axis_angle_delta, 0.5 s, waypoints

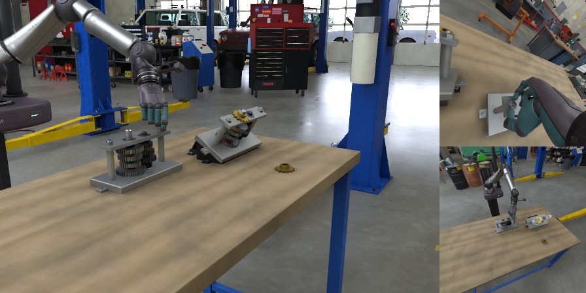R 675 148 972, -1 1 -100, 83 -56 -2, 11, tips 18 28 106, 18 65 108, 7 44 68, -10 40 60, -21 40 54. Base. Camera 1489 -741 1256, -54 80 -27, 83 56 0

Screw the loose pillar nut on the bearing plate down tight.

position: 0.2 0.1 0.0; rotation: 0.00 -0.01 1.00 54.2; gripper: 1.1; thumb: -0.1 0.0 0.0; index: 0.0 0.1 0.0; middle: 0.0 -0.1 0.6; ring: 0.0 0.0 0.4; little: 0.0 0.0 0.4
base: 0.0 0.0 0.0
